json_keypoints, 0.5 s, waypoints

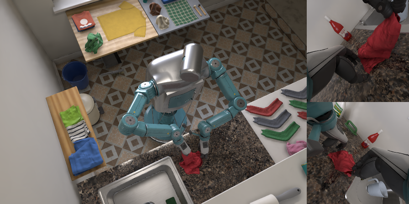R 477 -156 1046, 3 1 -100, 97 24 3, 0, tips 15 36 125, 21 48 125, 8 48 125. L 513 -29 961, 4 -1 -100, -98 19 -4, 46, tips 14 -16 124, 22 -78 126, 4 -76 125. Base. Camera 661 -498 2539, -36 18 -92, 40 92 3
{"right": {"points": [472.8, -157.0, 1166.3, 467.0, -158.8, 1046.0, 486.4, -153.9, 1046.7], "thumb": [15.1, 36.0, 125.0], "index": [21.4, 47.7, 124.8], "middle": [7.8, 47.8, 124.9]}, "left": {"points": [508.9, -27.8, 1080.5, 480.7, -22.6, 959.4, 545.6, -35.2, 961.8], "thumb": [14.3, -15.8, 123.8], "index": [21.6, -77.7, 125.9], "middle": [3.9, -76.3, 125.3]}, "base": [0.0, 0.0, 0.000]}

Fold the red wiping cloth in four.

{"right": {"points": [472.8, -157.4, 1166.3, 466.9, -159.1, 1046.0, 486.5, -154.2, 1046.7], "thumb": [17.8, 64.9, 112.0], "index": [18.9, 30.7, 116.2], "middle": [5.0, 39.7, 120.1]}, "left": {"points": [510.4, -38.9, 1054.9, 481.7, -34.3, 934.0, 545.8, -44.7, 935.9], "thumb": [15.3, -16.8, 124.9], "index": [22.2, -77.4, 126.4], "middle": [4.0, -76.5, 125.0]}}
